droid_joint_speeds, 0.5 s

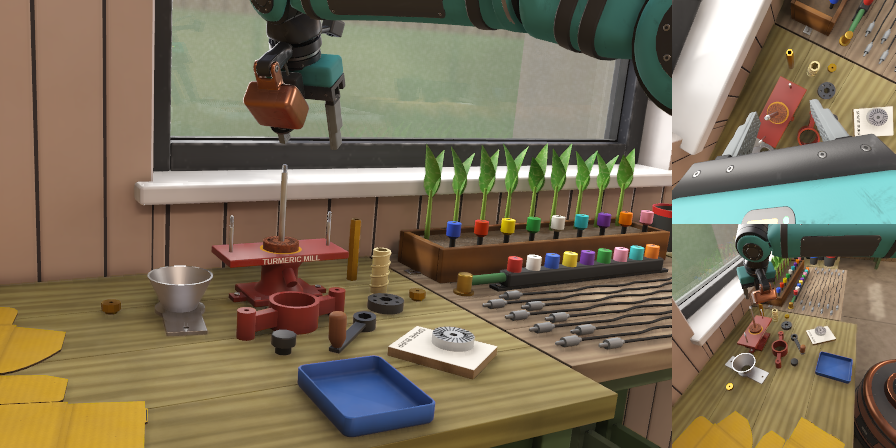R joints -22 15 74 -24 80 -113, 829 221 248, 32 -29 -90, -67 -74 0, 70. Camera -184 552 372, 91 -34 -23, -34 -94 7

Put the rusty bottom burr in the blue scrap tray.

[-0.02, 0.02, 0.29, -0.03, -0.28, 0.15, 0.36]
